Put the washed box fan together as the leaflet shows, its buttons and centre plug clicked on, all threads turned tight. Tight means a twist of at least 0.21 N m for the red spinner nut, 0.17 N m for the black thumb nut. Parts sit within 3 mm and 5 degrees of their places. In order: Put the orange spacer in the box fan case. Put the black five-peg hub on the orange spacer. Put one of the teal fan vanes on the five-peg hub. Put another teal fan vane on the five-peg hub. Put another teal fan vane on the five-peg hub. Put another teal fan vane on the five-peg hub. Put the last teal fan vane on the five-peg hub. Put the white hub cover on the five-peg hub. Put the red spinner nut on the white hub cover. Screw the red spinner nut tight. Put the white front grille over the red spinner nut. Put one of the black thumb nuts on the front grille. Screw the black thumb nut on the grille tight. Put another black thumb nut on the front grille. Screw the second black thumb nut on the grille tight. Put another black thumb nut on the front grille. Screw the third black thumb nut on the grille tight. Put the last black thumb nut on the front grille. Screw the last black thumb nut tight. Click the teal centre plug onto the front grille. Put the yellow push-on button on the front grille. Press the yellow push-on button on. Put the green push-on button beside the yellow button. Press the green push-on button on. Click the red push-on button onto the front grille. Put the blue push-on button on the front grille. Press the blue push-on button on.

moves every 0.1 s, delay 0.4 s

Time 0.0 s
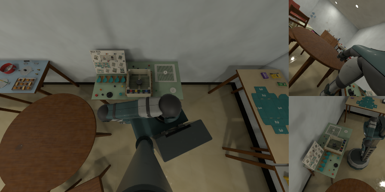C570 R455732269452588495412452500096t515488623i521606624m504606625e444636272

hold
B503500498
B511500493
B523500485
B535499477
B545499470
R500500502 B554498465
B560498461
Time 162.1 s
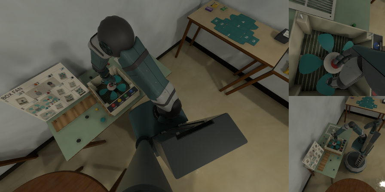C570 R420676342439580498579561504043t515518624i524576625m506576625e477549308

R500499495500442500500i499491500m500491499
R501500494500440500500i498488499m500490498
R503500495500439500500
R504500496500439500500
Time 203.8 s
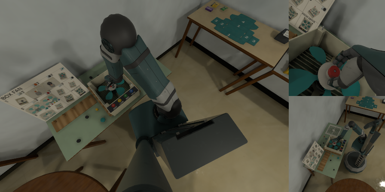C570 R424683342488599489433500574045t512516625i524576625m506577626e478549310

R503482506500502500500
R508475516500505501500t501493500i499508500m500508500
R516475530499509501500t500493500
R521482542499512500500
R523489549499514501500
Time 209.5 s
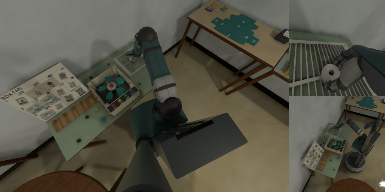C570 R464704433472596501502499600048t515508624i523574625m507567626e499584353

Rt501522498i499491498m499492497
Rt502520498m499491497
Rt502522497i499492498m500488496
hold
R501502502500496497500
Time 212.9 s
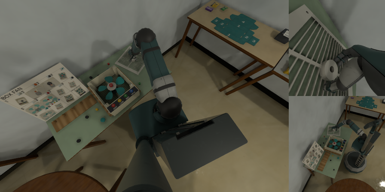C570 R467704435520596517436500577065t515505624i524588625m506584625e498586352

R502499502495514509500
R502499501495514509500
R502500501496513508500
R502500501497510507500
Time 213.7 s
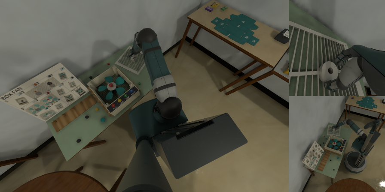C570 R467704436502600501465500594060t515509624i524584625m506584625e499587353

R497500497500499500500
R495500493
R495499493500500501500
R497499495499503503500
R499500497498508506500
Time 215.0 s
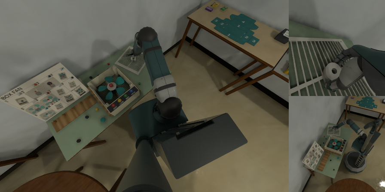C570 R466704433483598498490500600060t515509624i524584625m506584625e499585353

Rt500505500i500495500m500495500
hold
Ri500495500m500495500
Rt500504500i500495500m500495500
Rt500504500i500495500m500495500
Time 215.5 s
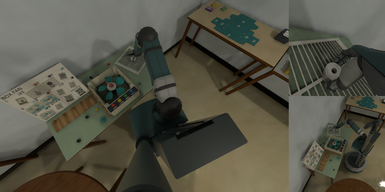C570 R466704433476597500498500600060t515509624i524584625m506584625e500585353

Rt500504500i500495500m500495500
Rt500499500i500501500m500495500
Rm500495500
Rm500495500
Rm500494500
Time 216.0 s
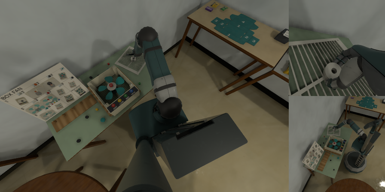C570 R466704433477597500498500600047t515515625i524576625m506577625e500585353

Rm500494500
Rm500494499
Rm500493499
Rt500502500m500493499
hold
Rt500505500i500499500m500497499
Rt500513499i500495500m500495498
Rt500520497i499492499m500492497
Rt500522497i499492499m499490497
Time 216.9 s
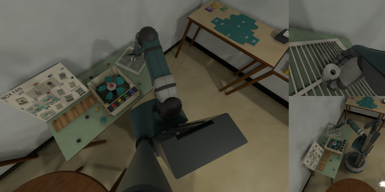C570 R466704433477597500498499600049t516510625i524578625m506571626e500584353

Rt500521497i499493499m499487496
hold
R499501502499496497500t501520497i500493499
R499501503500492493500
R500501505500490492500
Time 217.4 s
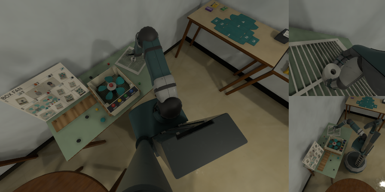C570 R466704433477597500498499600044t516514624i523573625m507571626e500584353

R500500505501489492500
R500500504501489492500
R499500502501489492500t497521497
R498500501502489492500
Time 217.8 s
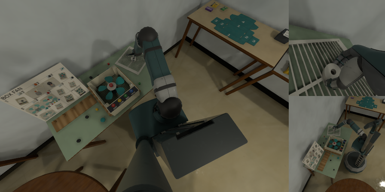C570 R466704434481598499492500600043t517513625i524573625m506570625e500585353

R497500500502490493500t496515498i499495499m500491498
R497500499501494496500t498505500i500498500m500497499
Rt500498500i500501500m500501500
Rt500496500i500503500m500503500
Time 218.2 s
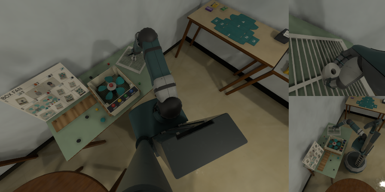C570 R467704435493600498477500597042t519514625i524572625m506570625e500586353

Rt500495500i500505500m500505500
Rt498492500i500511500m500514499
R500500500t497497500i500508500m501512499
Rt497501499m501507499
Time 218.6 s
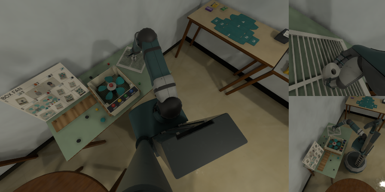C570 R467704435499600500468500595044t519513625i524573625m505571626e499586353

hold
hold
Rt499501500
hold
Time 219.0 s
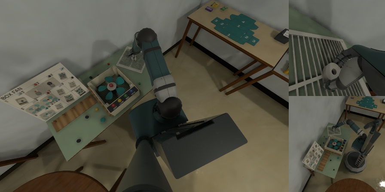C570 R466704435500600500468500595061t518506625i524583625m506583625e499586353

hold
R500500498
R501500497t500506500i500495500m500495500
hold
Ri500495500m500495500
Rt500504500i500495500m500495500
Rt500499500i500495500m500495500
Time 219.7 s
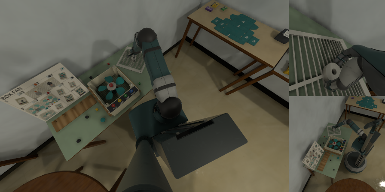C570 R466704435500600500468500595059t515510624i524583625m506584625e499586353

Ri500495500m500495500
Ri500501500m500495500
Rm500495500
Rt500504500i500498500m500499500
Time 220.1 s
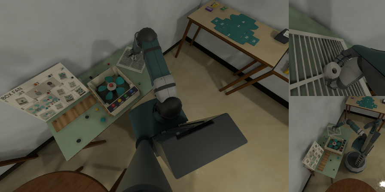C570 R467704434500600500468500595048t516515624i524578625m506578625e499586353

Rt500514499i499492499m500496499
Rt501523496i499488498m500492497
Rt501525495i499488497m500490496
R500499500t501525495i499487497m500488496
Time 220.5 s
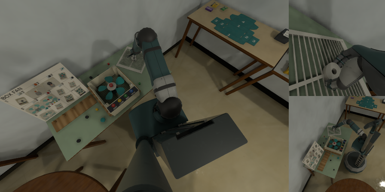C570 R467704435500600500468500595047t515512624i524577625m506573625e499586353

R500492500m499487496
R500485500
R500481500i498488498
R500482500
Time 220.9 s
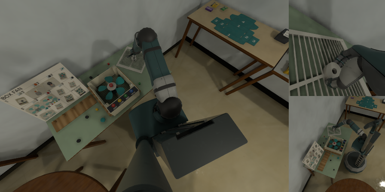C570 R467704434500600500468500595042t516516624i524573625m507573625e499586353

R500489500
hold
hold
R500499500
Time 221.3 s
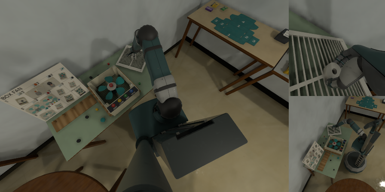C570 R467698434500600500468500595042t515516624i524573625m506573625e499582352

R500497499
R501486495
R503473490
R504458485
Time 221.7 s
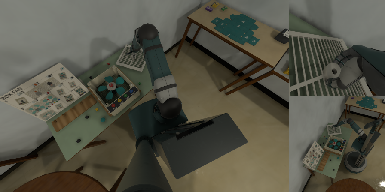C570 R467697434500600500468500595042t515516624i524573625m506573625e500580351

R506451481
R507449476500499500500
R509451471
R511459463
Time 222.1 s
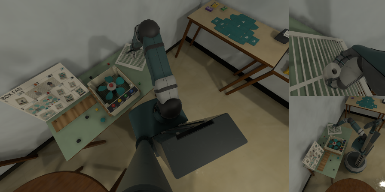C570 R468689432499600500468500595042t515516624i524573625m506573625e500575349

R513468455
R515480449
R515489447499499499500
R516496446
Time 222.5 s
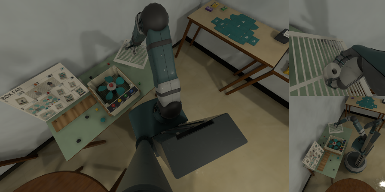C570 R471669421499600501467499595042t515516624i524573625m506573625e504556337

R515499447t503525495m500488497
R512500456499499500500
R509500468
R504500484
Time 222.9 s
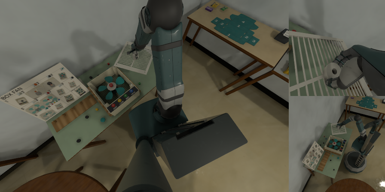C570 R477661400500600501466499594042t515516624i524573625m506573625e509542322

R501500494
hold
hold
R501499500 B501500500
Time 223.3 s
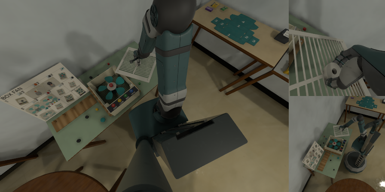C570 R482661383500600500466500594042t516516624i524573625m506573625e512536312

B506500492
B517500478
R500500502 B529499458
R500501503 B540497438
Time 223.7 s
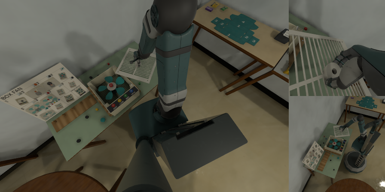C570 R482661383500600500466500594042t516516624i524573625m506573625e513535311

R501501502 B548496425
R501500501500501500500 B553495421
B555494419
R501499501 B555494422
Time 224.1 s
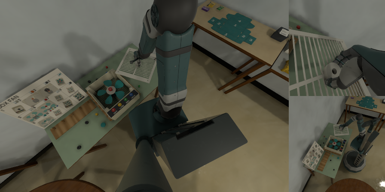C570 R483661383500600500466500594042t516516624i524573625m506573625e513535309

R501499500500500500500 B551495430
B544496441
Rt501525494 B535496453
B524497468
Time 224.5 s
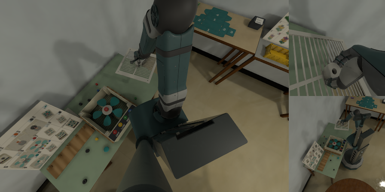C570 R483661383500600500466500594042t516516624i524573625m506573625e513535308

R500498499 B512498487
R499498498
hold
hold
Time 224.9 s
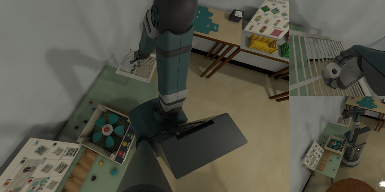C570 R483661383500600500466500594042t516516624i524573625m506573625e513535309

hold
hold
hold
R490499494500497500500 B500500500
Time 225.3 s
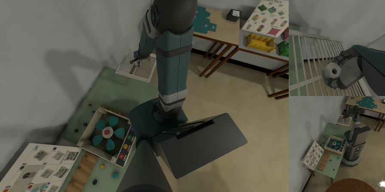C570 R482661383500600500466500594042t516516624i524573625m506573626e513535312

R478500488500494500500
R466500480500490500500
R458500474500488500500
R455500469500486500500
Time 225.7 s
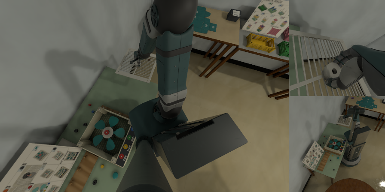C570 R482661383500600500466500594042t516516624i524573625m506573626e513535311

R454500465500486500500
R456499463500486500500
R457499460500486501500
R459500458499486501500t500524495i498487497m501488496
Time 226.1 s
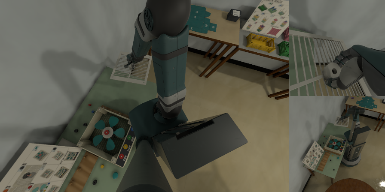C570 R468661374500600500452500588042t516516624i524573625m506573626e509535309

R461500455499486500500
R464500454499486500500
R466500452500485501500
R469500450500485501500
